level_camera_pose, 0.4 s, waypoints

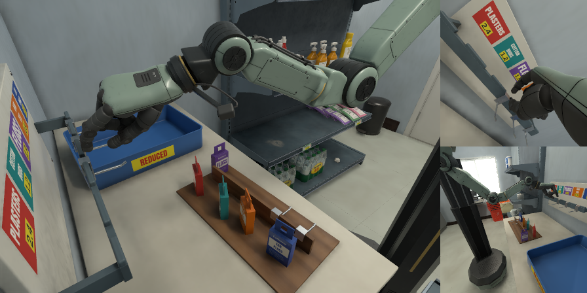R -195 241 389, -52 84 14, -77 -39 -51, 0, tips 23 63 142, 28 104 150, 7 43 92, -13 40 81. Camera 552, 0 54 84, 100 1 0
R451560347448584514423461449000t500500500i500500500m500500500r500500500

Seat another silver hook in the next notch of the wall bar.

R486568355447584510426461445000t499502499m500499500
